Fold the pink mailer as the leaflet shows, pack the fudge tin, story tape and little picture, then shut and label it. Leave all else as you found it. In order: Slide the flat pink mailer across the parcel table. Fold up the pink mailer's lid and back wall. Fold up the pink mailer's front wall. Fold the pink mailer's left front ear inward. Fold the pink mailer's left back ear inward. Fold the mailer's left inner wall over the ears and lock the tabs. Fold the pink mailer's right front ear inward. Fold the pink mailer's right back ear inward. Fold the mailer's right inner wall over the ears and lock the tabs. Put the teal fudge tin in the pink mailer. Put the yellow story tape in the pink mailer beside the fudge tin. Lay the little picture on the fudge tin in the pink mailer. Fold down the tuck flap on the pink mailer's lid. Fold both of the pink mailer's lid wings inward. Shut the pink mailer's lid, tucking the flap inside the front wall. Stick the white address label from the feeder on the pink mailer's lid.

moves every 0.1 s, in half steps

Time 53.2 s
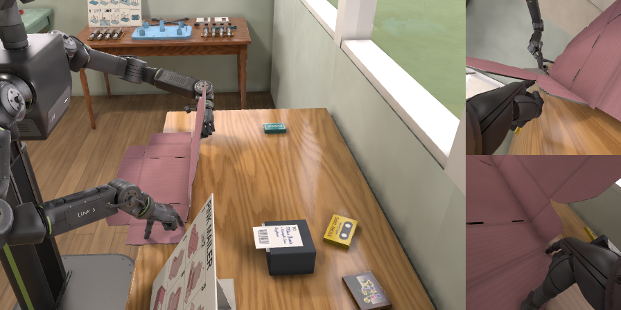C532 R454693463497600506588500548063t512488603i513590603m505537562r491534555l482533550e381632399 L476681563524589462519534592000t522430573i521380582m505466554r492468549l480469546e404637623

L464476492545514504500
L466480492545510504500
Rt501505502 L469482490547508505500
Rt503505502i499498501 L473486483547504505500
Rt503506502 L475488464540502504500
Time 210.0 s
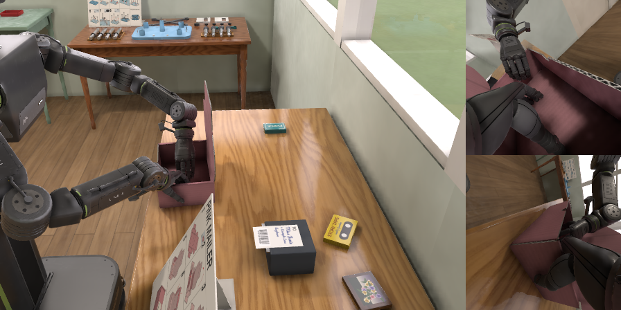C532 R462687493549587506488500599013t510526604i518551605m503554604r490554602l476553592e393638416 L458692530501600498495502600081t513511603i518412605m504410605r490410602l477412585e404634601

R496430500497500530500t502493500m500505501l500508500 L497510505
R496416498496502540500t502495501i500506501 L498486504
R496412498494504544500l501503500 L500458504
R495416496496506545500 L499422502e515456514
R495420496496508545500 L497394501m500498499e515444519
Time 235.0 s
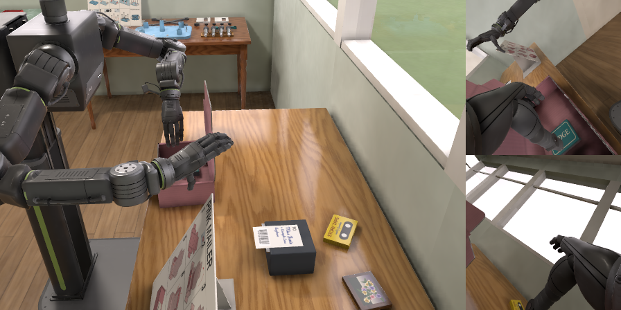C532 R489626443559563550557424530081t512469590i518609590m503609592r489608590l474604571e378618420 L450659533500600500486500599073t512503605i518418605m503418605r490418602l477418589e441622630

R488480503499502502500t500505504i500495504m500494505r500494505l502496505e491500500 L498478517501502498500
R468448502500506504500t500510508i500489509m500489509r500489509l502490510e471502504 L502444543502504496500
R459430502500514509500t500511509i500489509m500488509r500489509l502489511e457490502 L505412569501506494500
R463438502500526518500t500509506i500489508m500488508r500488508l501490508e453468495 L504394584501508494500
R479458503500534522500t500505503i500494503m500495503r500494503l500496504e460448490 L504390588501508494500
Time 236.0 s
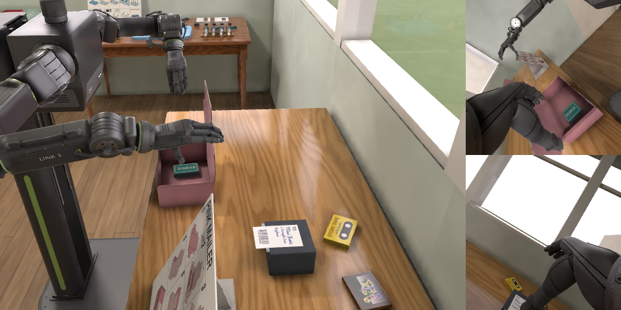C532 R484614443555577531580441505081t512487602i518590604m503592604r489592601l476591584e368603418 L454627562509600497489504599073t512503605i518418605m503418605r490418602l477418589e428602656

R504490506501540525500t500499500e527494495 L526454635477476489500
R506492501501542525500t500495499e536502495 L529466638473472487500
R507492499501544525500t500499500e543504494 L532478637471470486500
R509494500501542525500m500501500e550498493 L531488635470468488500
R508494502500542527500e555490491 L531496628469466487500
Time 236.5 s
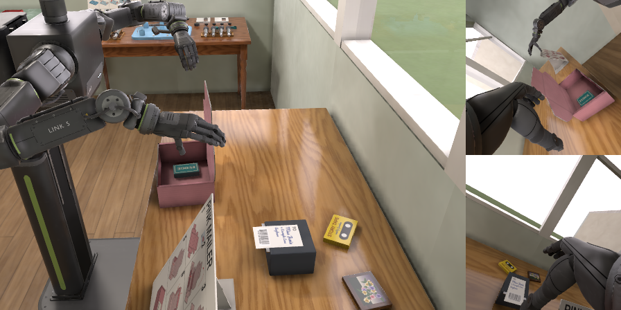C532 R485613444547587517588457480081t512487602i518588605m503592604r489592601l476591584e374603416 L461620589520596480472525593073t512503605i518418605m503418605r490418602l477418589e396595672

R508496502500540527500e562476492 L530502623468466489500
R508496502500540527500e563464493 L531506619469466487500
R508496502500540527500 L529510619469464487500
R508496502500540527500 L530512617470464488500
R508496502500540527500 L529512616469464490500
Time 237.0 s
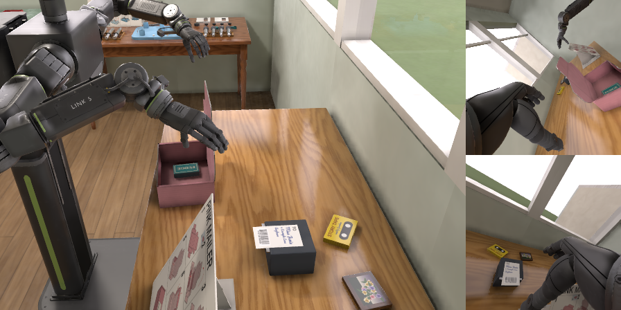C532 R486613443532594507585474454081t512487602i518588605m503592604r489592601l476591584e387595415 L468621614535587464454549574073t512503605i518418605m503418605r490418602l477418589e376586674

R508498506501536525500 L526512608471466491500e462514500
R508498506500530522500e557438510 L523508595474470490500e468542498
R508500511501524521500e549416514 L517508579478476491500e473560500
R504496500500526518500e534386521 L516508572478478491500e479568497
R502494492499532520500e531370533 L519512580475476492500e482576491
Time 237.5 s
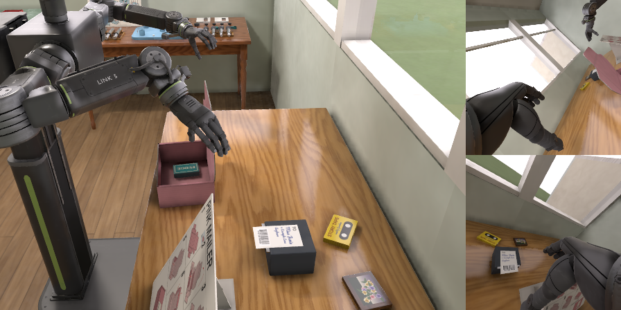C532 R489613445517598502576488437081t512487602i518588605m503592604r489592601l476591584e399580417 L474623633548577458444564553073t512503605i518418605m503418605r490418602l477418589e369593673

R502494487499536521500e536370544 L522510588473472491500e488584488
R503498493499538524500e549378555 L526512599471468491500e492588485
R507498499499536524500e555394562 L526512597471470491500e499584484
R506498501500526518500 L521510568478478491500
hold
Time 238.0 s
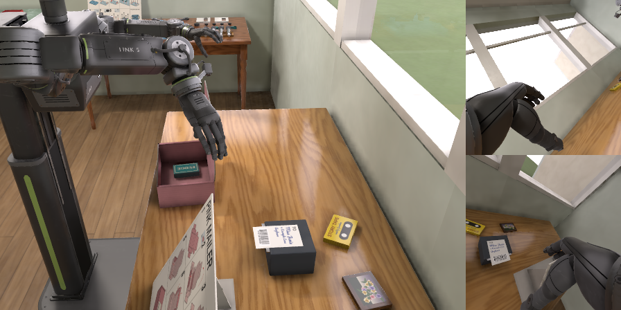C532 R489613444502600500559499419081t512487602i518588604m503592604r489592601l476591584e408556427 L480625652561565455440575527073t512503605i518418605m503418605r490418602l477418589e367609670

L502500510
hold
L496496498
R498500499500500500500
hold
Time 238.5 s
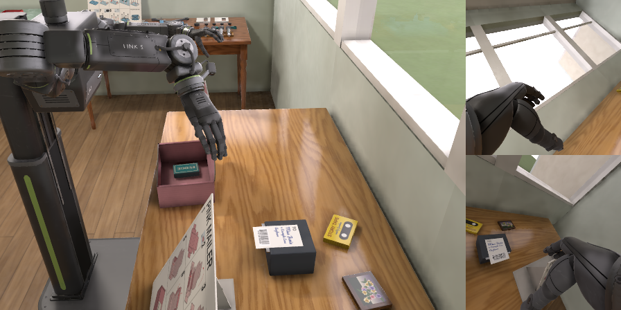C532 R489613444500600500557500418081t512487602i518589604m503592604r489592601l476591584e409555428 L480625654563563455441577525073t512503605i518418605m503418605r490418602l477418589e368611670

B500500501
B503499508
B509497520
R498500499 B516495535
B521494549
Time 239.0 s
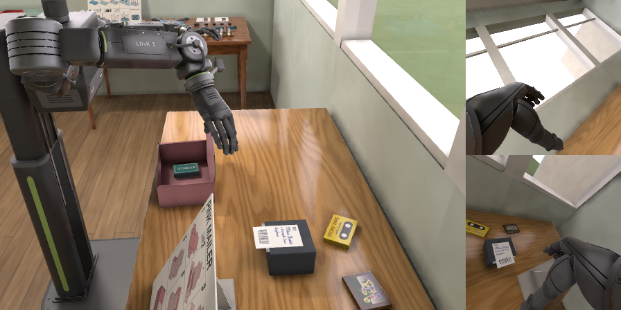C532 R497612450500600500562500421081t512487602i518589604m503592604r489592601l476591584e419555430 L477625659565563458440577522073t512503605i518418605m503418605r490418602l477418589e364611669

B526493561
B529492569
B531492573
B532492575
B532492574
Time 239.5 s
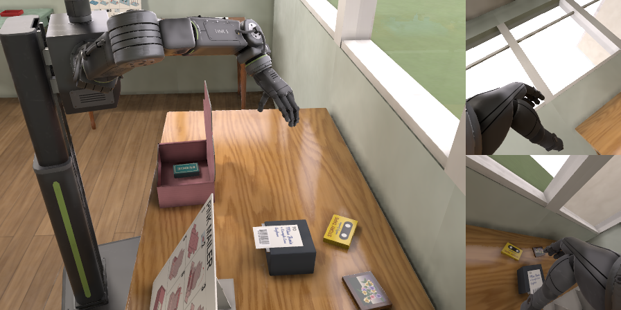C532 R529613479500600500577500437081t512487602i518589604m503592604r489592601l476591584e461555444 L463625679573563474436577508073t512503605i518418605m503418605r490418602l477418589e349611663

B529492569
B526493561
B521494550
Ri500502499 B516496537
B509497522
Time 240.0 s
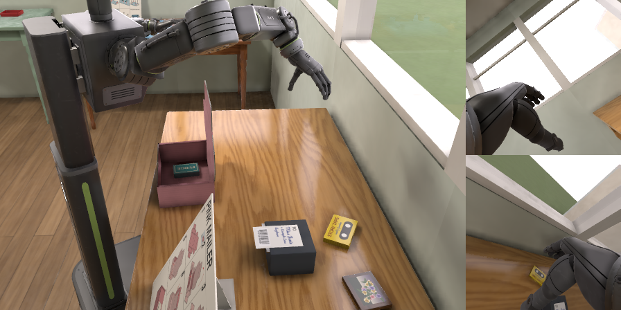C532 R555613517500600500590500457081t512487602i518590604m503592604r489592601l476591584e492555464 L444625696577563491436577492073t512503605i518418605m503418605r490418602l477418589e337611654

hold
hold
hold
hold
hold
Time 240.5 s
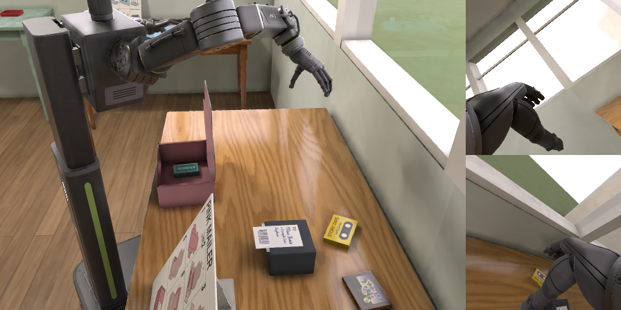C532 R555613519500600500591500458081t512487602i518588604m503592604r489592601l476591584e494555465 L442625696577563492436577492073t512503605i518418605m503418605r490418602l477418589e336611654

hold
hold
hold
R508524464e490500489
R522552431e482500478
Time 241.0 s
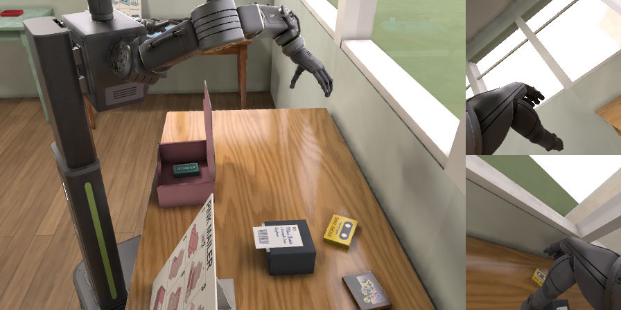C532 R556613518500600500591500458081t512487602i518589604m503592604r489592601l476591584e493555465 L442625696577563492436577492073t512503605i518418605m503418605r490418602l477418589e336611654

R531574404e477502473
R533578394e481518466
R532578391e486542455
R532578391e488566447
R532580391e489570450
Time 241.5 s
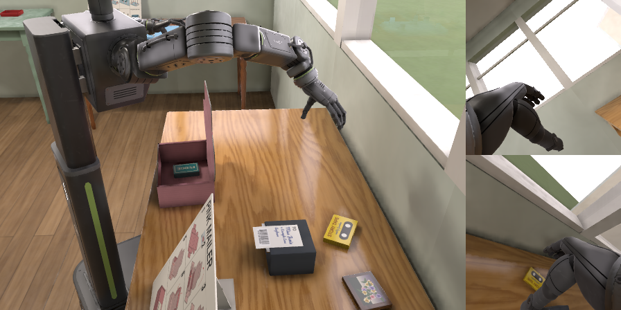C532 R563629498500600500591500458081t512487602i518589604m503592604r489592601l476591584e489561457 L442625696577563492436577492073t512503605i518418605m503418605r490418602l477418589e337611654

R532582391e489564459
R532582391e492556470
R532582393e497550479
R532582396e501548485
R532586398
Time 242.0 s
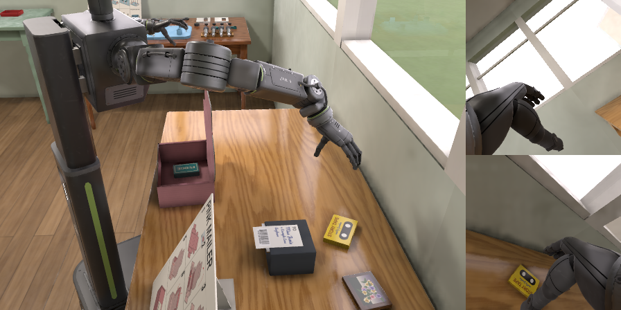C532 R570646476500600500591501458081t512487602i518589604m503592604r489592601l476591584e488573450 L442625696577563492436577492073t512503605i518418605m503418605r490418602l477418589e337611654

R528594409
R524606423
R514618447
R507622468
R501592485
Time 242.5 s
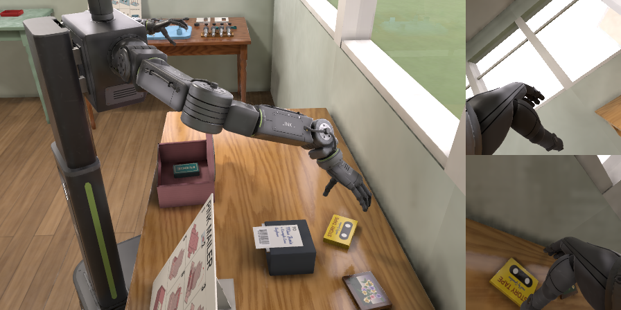C532 R575668462500600500591501458081t512487602i518590604m503592604r489592601l476591584e487596447 L442625696577563492436577492073t512503605i518418605m503418605r490418602l477418589e337611654

Ri500502499
hold
hold
hold
hold
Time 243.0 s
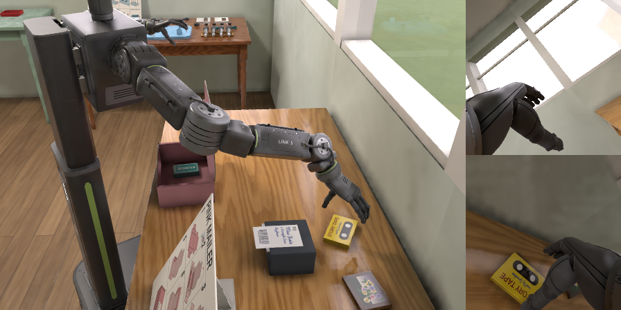C532 R575675461500600500591500458081t512487602i518588604m503592604r489592601l476591584e486605447 L442625696577563492436577492073t512503605i518418605m503418605r490418602l477418589e337611654

R499532497500502500500
R499562497
R498576499
R499570502
R499560502
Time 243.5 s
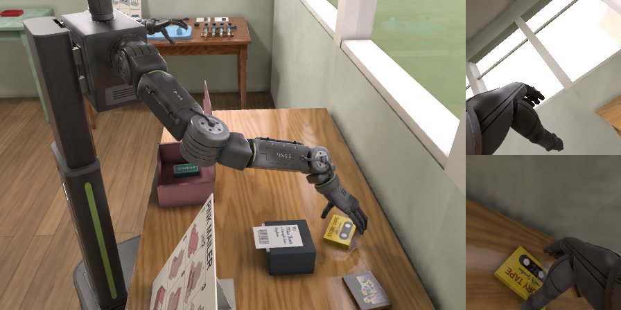C532 R575685461500600500590500457081t512487602i518588604m503592604r489592601l476591584e485615450 L442625696577563492436577492073t512503605i518418605m503418605r490418602l477418589e337611654

R497552501
R498534499
hold
hold
hold
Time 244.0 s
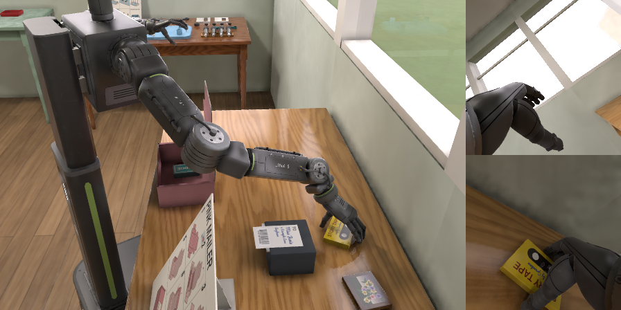C532 R575692461500600500590500457081t512487602i518589604m503592604r489592601l476591584e485621453 L442625696577563492436577492073t512503605i518418605m503418605r490418602l477418589e337611654

hold
Rt500505502i500495501m500495501r500496501l500496503
Ri500495501
Ri500495501m500495501
Rt500503501i500499499m500496500r500495501l500497502
Ri500502499m500494501r500494501l500497502
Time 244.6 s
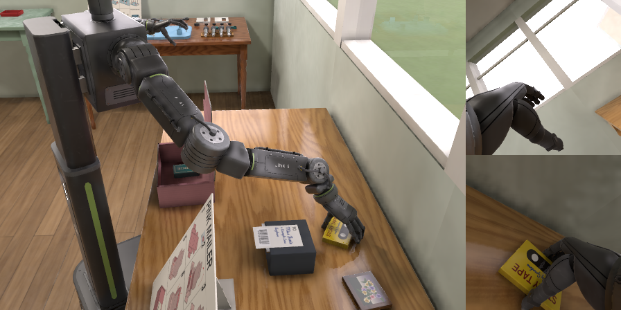C532 R575692461500600500590500457078t513492604i517580607m503586605r490587602l476586587e485621453 L442625696577563492436577492073t512503605i518418605m503418605r490418602l477418589e337611654

Rm500494500r500494500l500496502
R498500499t500504500m500495500r500495500l500496502
Rt500506501m500495500r500496500
Rt500504500i500508498m500495500r500495500
Rt500499500m500495500r500495500l501498501
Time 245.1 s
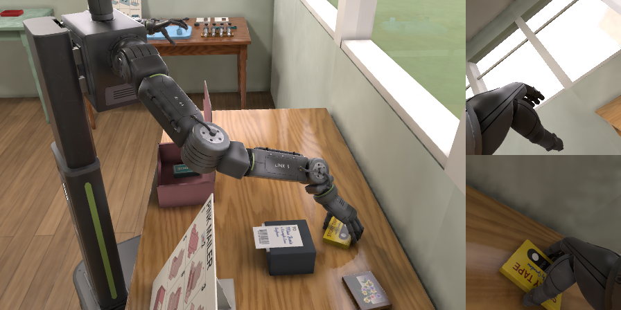C532 R575692461500600500590500457071t513496604i517581607m504578605r490580602l476582589e485621453 L442625696577563492436577492073t512503605i518418605m503418605r490418602l477418589e337611654

Rm500495500r500495500
Rt500498500m500495500r500495500l500497501
Rm500495500r500495500l500496502
Rm500495500r500495500
Rt500509502i500497501m500499500r500502500l500499501
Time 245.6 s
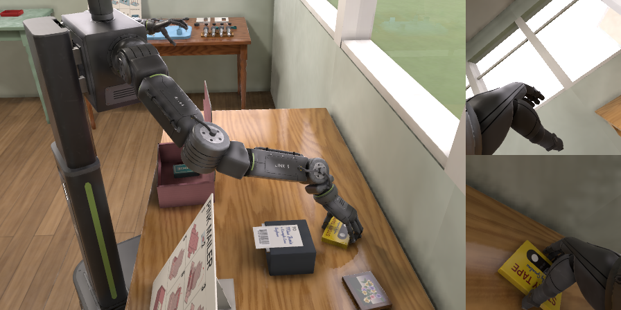C532 R575692461500600500590500457075t513493604i517587605m503573605r490573602l477577591e485621453 L442625696577563492436577492073t512503605i518418605m503418605r490418602l477418589e337611654

Rt500517502i500493502m500499500r500504500
Rt500523502i500490502m500497499
Rt500518502i500492502m500494500r500497500
Rt499514501m500489499r500494500
hold
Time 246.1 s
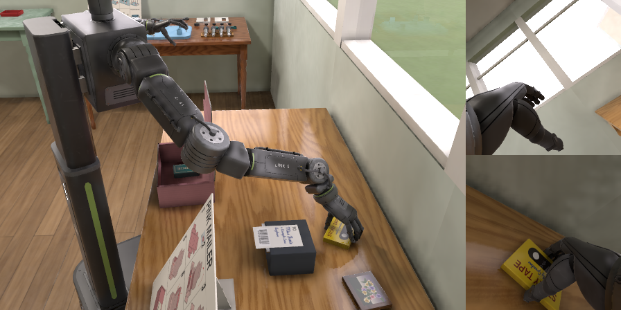C532 R575692461500600500590500457066t514500606i517581607m503577605r489576602l477576591e485621453 L442625696577563492436577492073t512503605i518418605m503418605r490418602l477418589e337611654

hold
R498476499t498514501r501494500
R498448499
R498412499
R499388497t497515501
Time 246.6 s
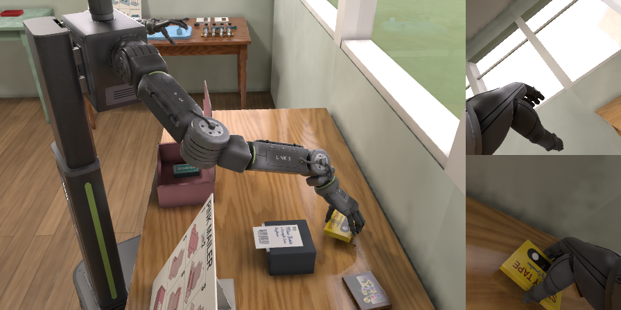C532 R575683461500600500590500457066t514499605i517580607m503576605r490575602l477576591e485616450 L443625696577563492436577492073t512503605i518418605m503418605r490418602l477418589e337611654

R499370497
R497360501e526314488
R497356505
R497354505
R497354501
